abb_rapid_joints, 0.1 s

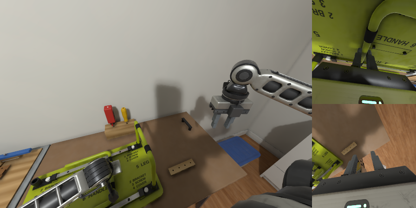R joints -46 80 61 128 93 -107 58, 281 -400 266, -1 -2 -100, -47 -88 2, 40. L joints 44 25 -79 106 -156 85 76, 417 53 32, 42 -1 -91, 3 100 0, 15. Torso joints 472. Base. Head -26 34. Camera 120 -38 565, 75 -36 -55, -43 -90 0
T_ROB_R: MoveAbsJ [-46.0,80.2,61.0,127.8,92.7,-106.5,58.3], vmax, fine, tool0;
T_ROB_R: g_MoveTo 40.0;
T_ROB_L: MoveAbsJ [44.3,25.3,-79.1,106.0,-156.1,84.6,75.5], vmax, fine, tool0;
T_ROB_L: g_MoveTo 15.0;
Set_torso [472.5];
Set_base [0.0,0.0,0.0];
Set_head [-25.5,33.6];

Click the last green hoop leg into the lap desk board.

T_ROB_L: MoveAbsJ [44.7,25.4,-78.8,106.8,-155.6,85.4,75.5], vmax, fine, tool0;
T_ROB_L: g_MoveTo 0.5;
Set_base [0.2,-0.1,0.0];
